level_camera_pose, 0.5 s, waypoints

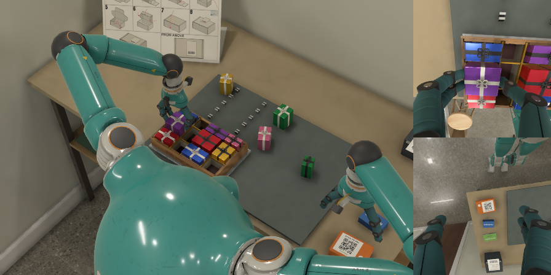R 259 1341 844, -1 100 0, -72 0 70, 126, tips 0 -75 146, 12 74 147, -12 74 147. L -186 1538 1344, -1 100 0, 78 0 -63, 54, tips 0 36 145, 12 -35 146, -12 -35 146. Base. Camera 1620, -5 77 64, 100 6 0
R565835461499600500428500570126t500500500i500500500m500500500 L453884586499600500578500437054t500500500i500500500m500500500 B500500500

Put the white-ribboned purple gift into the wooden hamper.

L453886586499600500578501437039t500487497i500511498m500510498
